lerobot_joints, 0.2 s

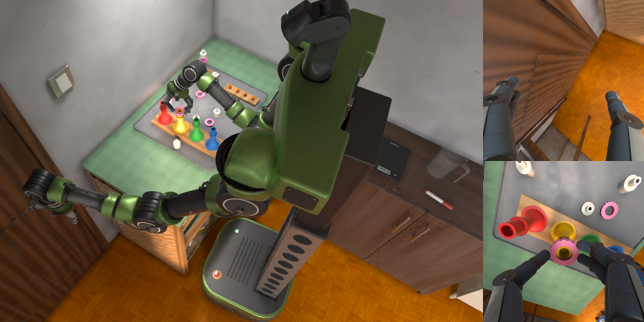R joints 10 6 108 22 -80 149, 547 -262 151, 0 1 -100, -91 -41 0, 40, tips 0 -29 145, 12 28 146, -12 28 146. L joints 12 35 64 0 -111 0, 707 354 145, 47 10 -88, -86 -18 -48, 126, tips 0 75 145, 12 -74 147, -12 -74 147. Torso joints 718. Base. Camera 4 596 1325, 14 -53 -84, -92 -39 9
{"right_j1.pos": 10.2, "right_j2.pos": 6.2, "right_j3.pos": 107.8, "right_j4.pos": 21.9, "right_j5.pos": -80.0, "right_j6.pos": 148.6, "right_grip.pos": 31, "right_thumb_x.pos": 0.0, "right_thumb_y.pos": -28.8, "right_thumb_z.pos": 145.4, "right_index_x.pos": 11.5, "right_index_y.pos": 27.9, "right_index_z.pos": 146.2, "right_middle_x.pos": -11.5, "right_middle_y.pos": 27.7, "right_middle_z.pos": 146.4, "left_j1.pos": 12.0, "left_j2.pos": 35.5, "left_j3.pos": 64.2, "left_j4.pos": -0.1, "left_j5.pos": -110.8, "left_j6.pos": -0.1, "left_grip.pos": 100, "left_thumb_x.pos": 0.0, "left_thumb_y.pos": 75.2, "left_thumb_z.pos": 145.4, "left_index_x.pos": 11.5, "left_index_y.pos": -74.1, "left_index_z.pos": 146.5, "left_middle_x.pos": -11.5, "left_middle_y.pos": -74.1, "left_middle_z.pos": 146.5, "t1.pos": 717.7, "forward.pos": 0.0, "left.pos": 0.0, "turn_left.pos": 0.0}

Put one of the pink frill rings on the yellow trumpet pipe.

{"right_j1.pos": 10.2, "right_j2.pos": 5.8, "right_j3.pos": 107.0, "right_j4.pos": 22.0, "right_j5.pos": -78.8, "right_j6.pos": 148.0, "right_grip.pos": 20, "right_thumb_x.pos": 0.0, "right_thumb_y.pos": -24.5, "right_thumb_z.pos": 144.6, "right_index_x.pos": 11.5, "right_index_y.pos": 25.1, "right_index_z.pos": 146.0, "right_middle_x.pos": -11.5, "right_middle_y.pos": 24.9, "right_middle_z.pos": 146.1, "left_j1.pos": 12.0, "left_j2.pos": 35.5, "left_j3.pos": 64.2, "left_j4.pos": -0.1, "left_j5.pos": -110.8, "left_j6.pos": -0.1, "left_grip.pos": 100, "left_thumb_x.pos": 0.0, "left_thumb_y.pos": 75.2, "left_thumb_z.pos": 145.4, "left_index_x.pos": 11.5, "left_index_y.pos": -74.1, "left_index_z.pos": 146.5, "left_middle_x.pos": -11.5, "left_middle_y.pos": -74.1, "left_middle_z.pos": 146.5, "t1.pos": 717.7, "forward.pos": 0.1, "left.pos": -0.1, "turn_left.pos": 0.0}
